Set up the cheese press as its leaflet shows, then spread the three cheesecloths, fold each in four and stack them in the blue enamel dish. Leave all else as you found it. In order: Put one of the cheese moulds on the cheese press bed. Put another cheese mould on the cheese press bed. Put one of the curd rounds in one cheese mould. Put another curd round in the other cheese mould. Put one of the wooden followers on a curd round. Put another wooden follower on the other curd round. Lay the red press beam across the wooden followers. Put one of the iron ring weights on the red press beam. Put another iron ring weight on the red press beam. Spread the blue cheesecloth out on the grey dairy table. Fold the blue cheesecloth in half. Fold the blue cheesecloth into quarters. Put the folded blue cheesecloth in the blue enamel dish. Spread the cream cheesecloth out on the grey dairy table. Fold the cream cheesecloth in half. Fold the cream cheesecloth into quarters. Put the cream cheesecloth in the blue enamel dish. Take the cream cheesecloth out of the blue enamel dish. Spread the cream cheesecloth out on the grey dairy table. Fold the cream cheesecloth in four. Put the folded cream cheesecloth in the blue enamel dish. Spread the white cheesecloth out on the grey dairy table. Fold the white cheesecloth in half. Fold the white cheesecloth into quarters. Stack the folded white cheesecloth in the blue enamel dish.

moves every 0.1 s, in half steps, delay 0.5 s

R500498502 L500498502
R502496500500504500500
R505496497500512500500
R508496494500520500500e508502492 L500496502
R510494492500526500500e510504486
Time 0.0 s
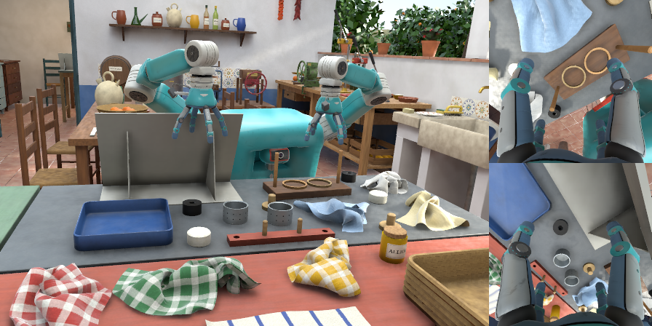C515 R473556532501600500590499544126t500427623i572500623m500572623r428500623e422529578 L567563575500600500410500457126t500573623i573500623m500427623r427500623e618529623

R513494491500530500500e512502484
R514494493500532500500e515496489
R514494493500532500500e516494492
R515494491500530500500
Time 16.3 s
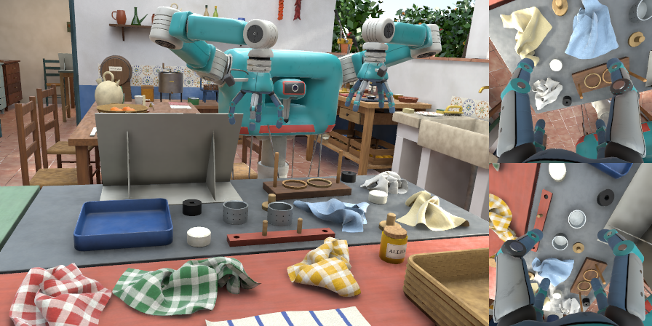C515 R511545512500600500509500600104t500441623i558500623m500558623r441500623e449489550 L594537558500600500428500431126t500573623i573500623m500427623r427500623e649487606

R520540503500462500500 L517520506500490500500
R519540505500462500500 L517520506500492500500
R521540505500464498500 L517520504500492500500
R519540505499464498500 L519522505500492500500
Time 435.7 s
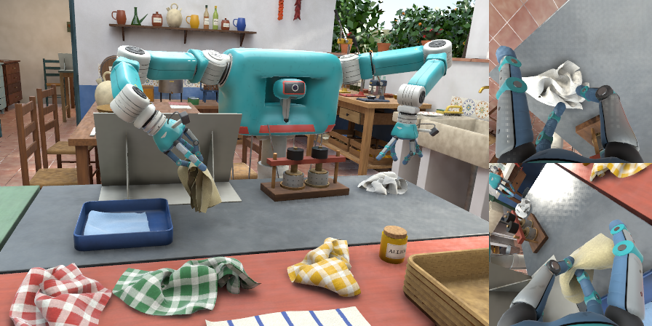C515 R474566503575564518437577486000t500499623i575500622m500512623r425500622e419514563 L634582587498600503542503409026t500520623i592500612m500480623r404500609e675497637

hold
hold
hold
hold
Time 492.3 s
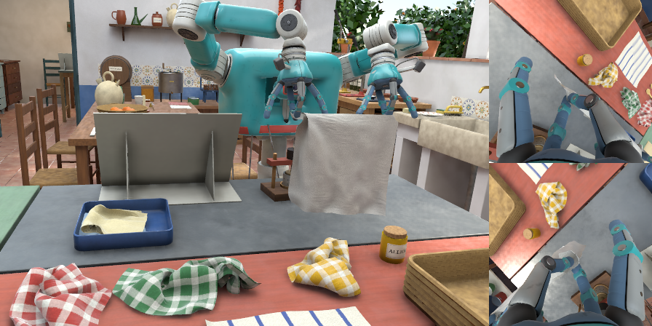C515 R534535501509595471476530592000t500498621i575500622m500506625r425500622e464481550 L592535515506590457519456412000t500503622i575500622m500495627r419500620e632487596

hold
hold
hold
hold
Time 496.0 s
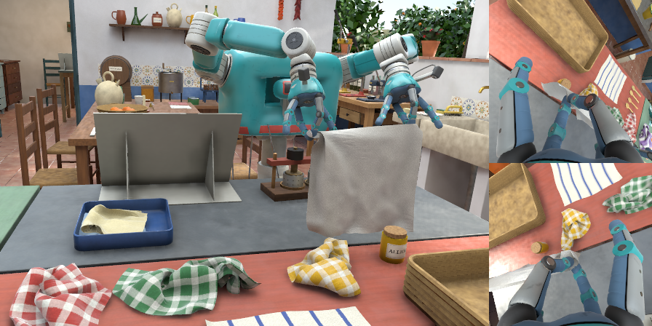C515 R540542477514587453446547570000t500498620i575500622m500506625r425500622e474491546 L598537491509577436517436425000t500503622i575500622m500495627r419500620e624496591

hold
hold
hold
hold
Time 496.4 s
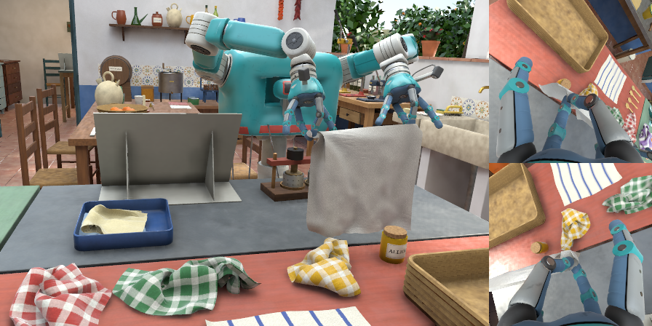C515 R540542477514587453446547570000t500498620i575500622m500506625r425500622e474491546 L598537491509577436517436425000t500503622i575500622m500495627r418500620e624495591

hold
hold
hold
hold
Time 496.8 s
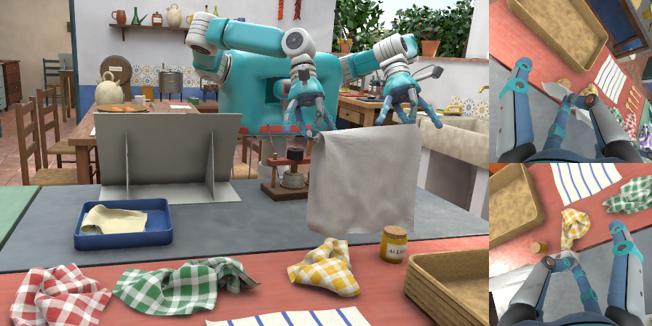C515 R540542477514587453446547570000t500498620i575500622m500506625r425500622e474491546 L598537491509577436517436425000t500503622i575500622m500495627r418500620e624495591

R496508507502500500500 L502508509502500499500
R492520517505500503500 L500520518506500499500
R490530524507500504500 L498532526510500502500
R488536530509500504500 L496538532512498503500
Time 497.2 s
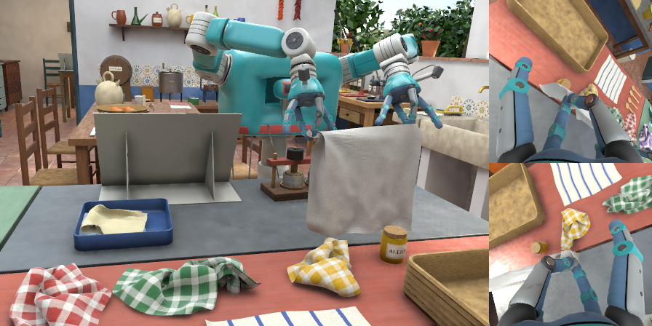C515 R540542477514587453446547570000t500498620i575500622m500506625r425500622e474491546 L598537491509577436517436425000t500503622i575500622m500495627r418500620e624495591

R486540532511500505500 L493542535512498501500
R486540534512500503500 L493542535512500501500
R487540536510500502500 L495542538512500501500
R487540536509502504500 L495542538512498501500
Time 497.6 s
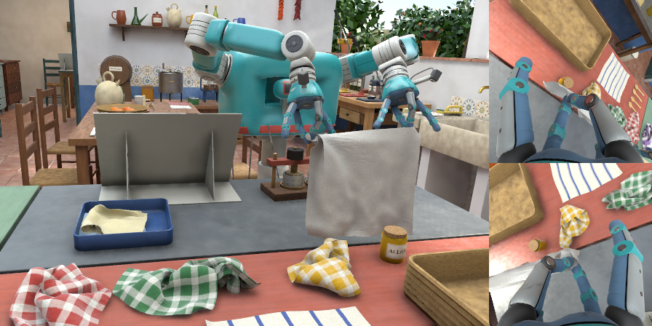C515 R539546480514589456445544571000t500498620i575500622m500506625r425500622e473491545 L597541494509579439517439423000t500503622i575500622m500495627r418500619e626496591

R487538536511504505500 L494540540514498501500
R487538536514506503500 L492538539516500502500
R487538538514506501500e494506499 L492538539516500502500
R486536540512506503500 L494540542516500502500
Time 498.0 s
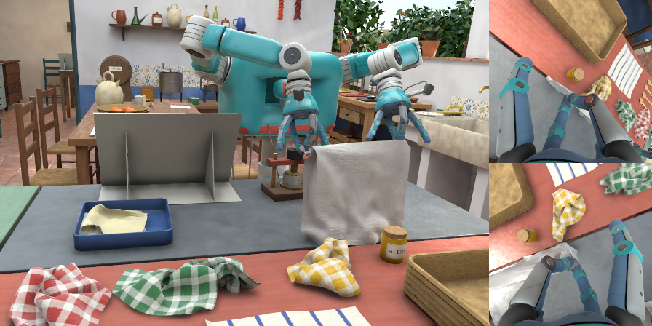C515 R537555487512592463444537574000t500498621i575500622m500506625r425500622e470494545 L595550501508584446517446418000t500503622i575500622m500495627r418500619e629498592

R486534540510506502500 L494540542514498501500
R486536540510504502500 L494538542514498501500
R487538538510504502500 L492540541514500501500
R487538538510506502500 L492540541514500501500e506508501
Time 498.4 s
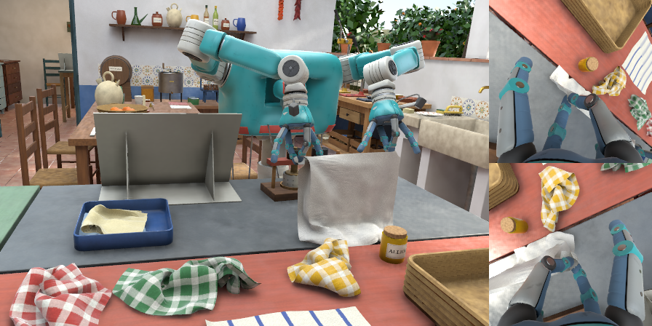C515 R535563495509595471446530579000t500498621i575500622m500506625r425500622e468495545 L594559509507589455518455413000t500503622i575500622m500496627r418500619e631501592

R486536540510506502500 L492540541514500501500
R486536540510506502500 L492538541514498503500
R486536540510506502500 L492540541514498501500
R488536540510508502500 L492538539512500501500
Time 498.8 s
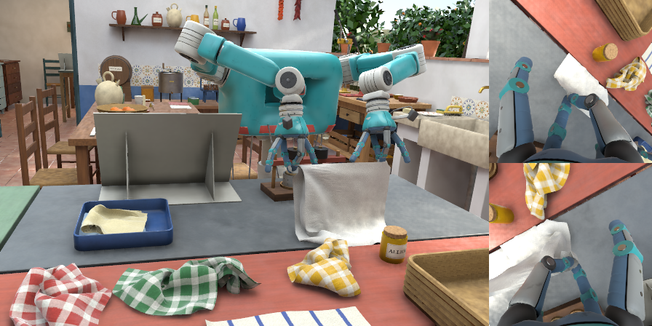C515 R533571503507597477448523582000t500498621i575500622m500506625r425500622e467497544 L592567517505593464519464409000t500503622i575500622m500496627r418500619e633504592

R486536540508510502500 L492538541510500500500
R488536540506510501500 L491538543510500502500
R488534540506510501500 L491538543512500503500
R488536540508510502500 L492538541512498501500
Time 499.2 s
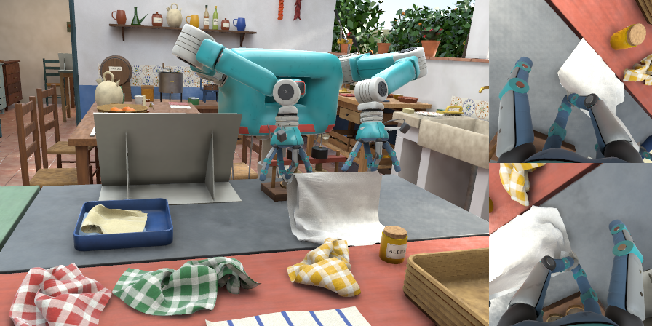C515 R531579511505598483452517586000t500498621i575500622m500506625r425500622e465500544 L590576525504596473520473406000t500503622i575500622m500496627r417500619e634506592

R486536540508510502500 L492540541510498500500
R486536540508510502500 L489540543510500500500
R488534542508512502500 L491538543512500501500
R488534542508512502500 L491538543514500501500
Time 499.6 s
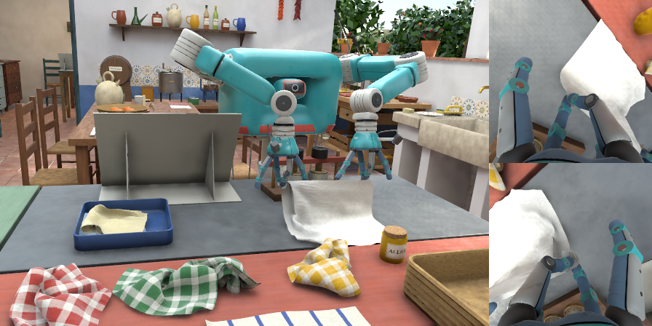C515 R529587520503599488458512590000t500498621i575500622m500506625r425500622e464503543 L588584534502598480519480404000t500503622i575500622m500496627r417500619e636510593

R486534542508510502500 L489538543512500501500
R486532542506510501500 L489536545510500500500
R487530544504508501500e498512500 L490532547508500502500
R487528546504506501500e500512498 L490530547506500501500
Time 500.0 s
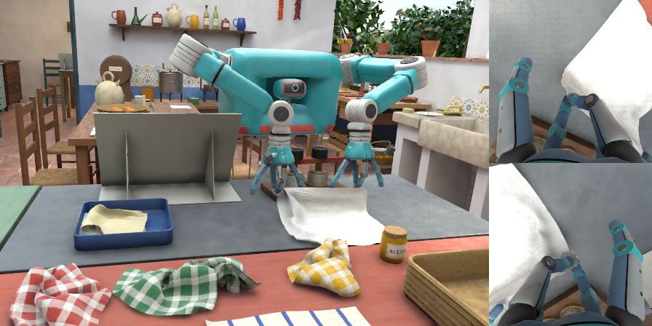C515 R527594528502600493465507593000t500498621i575500622m500506625r425500622e464506543 L586593542502599488520488403000t500503622i575500622m500496627r417500619e636514593

R489524545504506501500e498514500 L491528545506500499500
R488522540504506501500e498512500 L492524541506500499500
R490518533504506501500 L494518533506500499500
R492510523 L496512524
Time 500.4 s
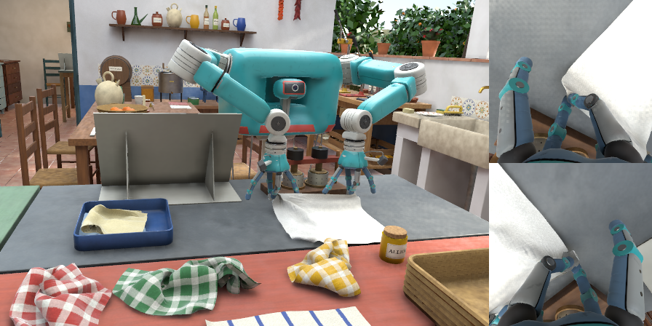C515 R525602536501600497472503596000t500498621i575500622m500506625r425500622e463510543 L584601551500600495520495402000t500503622i575500622m500496627r417500619e636518593

R495504513 L499506514
hold
hold
hold
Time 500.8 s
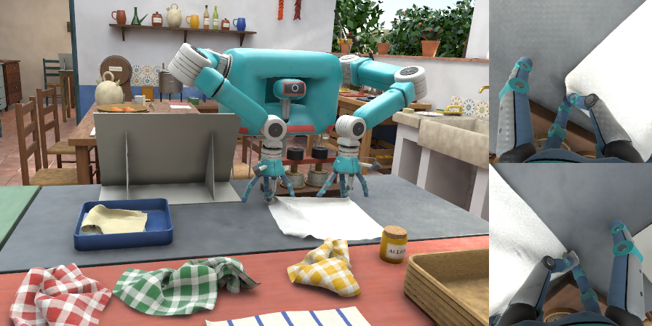C515 R523606544501600500476500597000t500498621i575500622m500506625r425500622e463512543 L582606559500600499520499402000t500503622i575500622m500496627r417500619e637521594

hold
Rt500523481i501500500m500460458r499500500 Lt500474478i501500499m500547455r497500498
Rt500512490i507500497m500472475r493500497 Lt500486488i508500496m500532474r494500496
Rt500493499i514500492m500497492r488500494 Lt500505498i514500492m500509490r494500495
Rt500482503i516500490m500513498r486500492 Lt500517501i514500492m500483498r490500492
Rt500480504i514500490m500515499r489500493 Lt500519502i514500490m500479497
Rt500484503i510500493m500516501r492500494 Lt500518503i510500492m500479496r492500493
Rt500495501m500508501r495500496 Lt500506501m500490499r494500495
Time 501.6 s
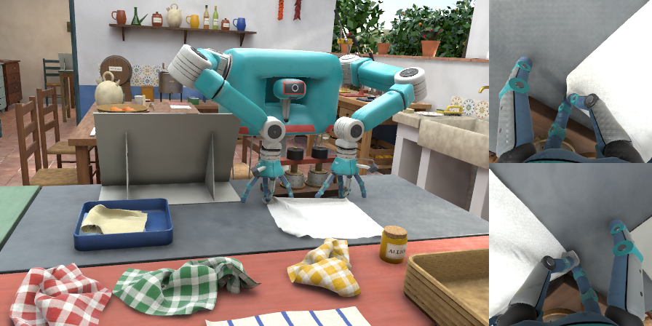C515 R523607546500600500476500597000t500498621i576500622m500507625r424500621e463513543 L581607560500600500520500402000t500503622i575500622m500496627r416500618e637522594

Rr496500497 Lt500499500m500498500
Rt500502500m500500501r497500497 Lt500497500m500498502r495500496
Rr497500497 Lm500498502r497500497
R500498502i502500498m500499500r497500497 Lr497500497
